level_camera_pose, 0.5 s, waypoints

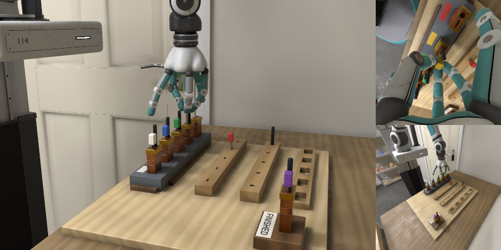R -6 202 970, 0 100 4, 72 3 -70, 8, tips 0 -12 146, 90 -29 145, 7 10 147, -7 9 146, -89 -29 145. Base. Camera 343, 0 25 97, 100 1 0
R499551493500600504572503430008t500500500i500500500m500500500r500500500l500500500 B500500500

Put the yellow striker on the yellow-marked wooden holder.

R499556493500600504572503430000t500508496m494492495r506497497l500499500
